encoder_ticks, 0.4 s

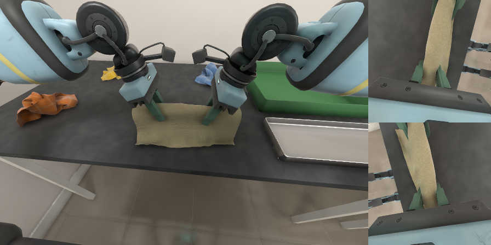R joints 140 28 -84 101 -73 80 -16, 512 -29 76, 1 34 -94, 100 0 2, 27. L joints 141 39 -86 106 -71 80 -22, 514 100 77, 3 -35 -94, -100 -1 -3, 27. Torso joints 216. Base. Head 6 46. Camera 253 8 315, 69 7 -72, 10 -100 0
3643,2368,1088,3197,1217,2956,1867,27,3658,2496,1071,3252,1245,2955,1799,27,216,0,0,2048,2113,2570

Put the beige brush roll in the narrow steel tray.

3703,2380,1114,3208,1238,2979,1878,23,3712,2483,1104,3248,1265,2988,1819,23,214,0,0,2048,2113,2570
